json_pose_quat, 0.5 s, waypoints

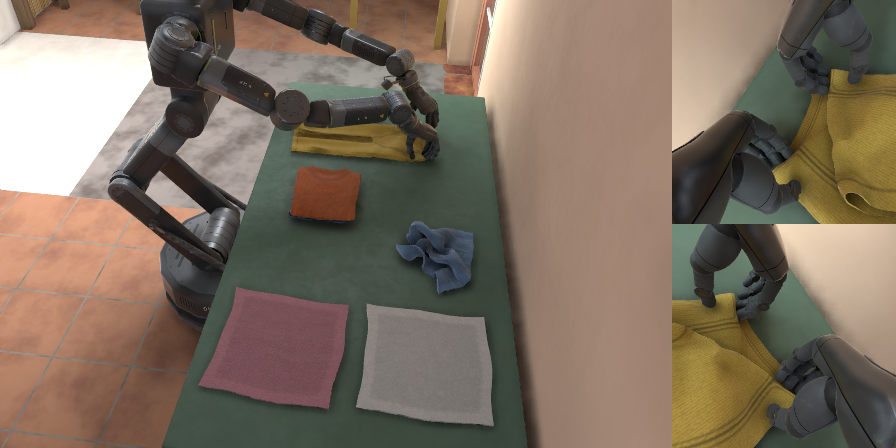R 676 -44 817, 0 0 -100, 86 51 0, 26, tips 15 25 124, 21 67 125, 4 65 125, -12 63 122, -28 67 109. L 672 87 818, 0 -1 -100, -87 49 0, 25, tips 14 -25 124, 21 -65 126, 4 -65 126, -12 -65 122, -28 -68 109. Base. Camera 600 -1527 1878, -9 73 -68, 99 14 2
{"right": {"position": [0.676, -0.044, 0.817], "rotation": [0.001, 0.494, 0.869, 0.001], "gripper": 0.026, "thumb": [0.015, 0.025, 0.124], "index": [0.021, 0.067, 0.125], "middle": [0.004, 0.065, 0.125], "ring": [-0.012, 0.063, 0.122], "little": [-0.028, 0.067, 0.109]}, "left": {"position": [0.672, 0.087, 0.818], "rotation": [0.003, 0.505, -0.863, 0.002], "gripper": 0.025, "thumb": [0.014, -0.025, 0.124], "index": [0.021, -0.065, 0.126], "middle": [0.004, -0.065, 0.126], "ring": [-0.012, -0.065, 0.122], "little": [-0.028, -0.068, 0.109]}, "base": [0.000, 0.000, 0.000]}

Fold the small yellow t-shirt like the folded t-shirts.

{"right": {"position": [0.670, -0.048, 0.813], "rotation": [-0.001, 0.493, 0.870, -0.001], "gripper": 0.012, "thumb": [0.015, 0.031, 0.125], "index": [0.021, 0.058, 0.125], "middle": [0.004, 0.056, 0.126], "ring": [-0.013, 0.051, 0.122], "little": [-0.028, 0.057, 0.109]}, "left": {"position": [0.664, 0.092, 0.813], "rotation": [0.003, 0.504, -0.864, 0.002], "gripper": 0.007, "thumb": [0.015, -0.032, 0.125], "index": [0.021, -0.055, 0.125], "middle": [0.004, -0.054, 0.125], "ring": [-0.012, -0.055, 0.122], "little": [-0.027, -0.057, 0.109]}}
